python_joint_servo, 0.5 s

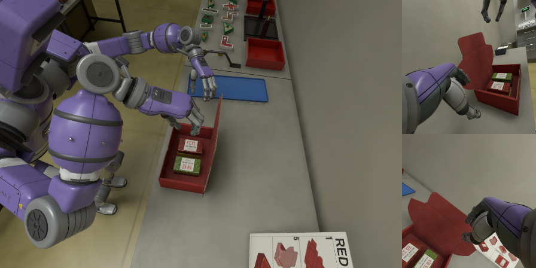R joints 130 25 -50 101 52 -103 50, 588 -58 1119, 28 3 -96, 95 11 28, 25, tips 15 27 125, 21 67 125, 4 67 125, -13 67 121. L joints 100 59 -44 87 111 -65 -21, 592 220 949, 3 -43 -90, -69 64 -33, 73, tips 15 -3 125, 21 -91 126, 4 -91 126, -13 -92 122. Torso joints 278. Base. Camera 644 -351 1528, -3 55 -83, 99 14 6
right.servo_j([2.274, 0.433, -0.880, 1.759, 0.899, -1.805, 0.876])
right.gripper.move(0.025)
right.move_thumb(0.015, 0.027, 0.125)
right.move_index(0.021, 0.067, 0.125)
right.move_middle(0.004, 0.067, 0.125)
right.move_ring(-0.013, 0.067, 0.121)
left.servo_j([1.741, 1.021, -0.771, 1.520, 1.933, -1.138, -0.358])
left.gripper.move(0.073)
left.move_thumb(0.015, -0.003, 0.125)
left.move_index(0.021, -0.091, 0.126)
left.move_middle(0.004, -0.091, 0.126)
left.move_ring(-0.013, -0.092, 0.122)
torso.move(0.278)
base.move(0.000, 0.000, 0.000)

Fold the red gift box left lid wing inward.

right.servo_j([2.445, 0.051, -1.061, 1.085, 0.841, -1.647, 0.844])
right.move_thumb(0.015, 0.026, 0.125)
left.servo_j([1.738, 0.957, -0.767, 1.340, 1.970, -1.062, -0.157])
left.gripper.move(0.074)
torso.move(0.280)
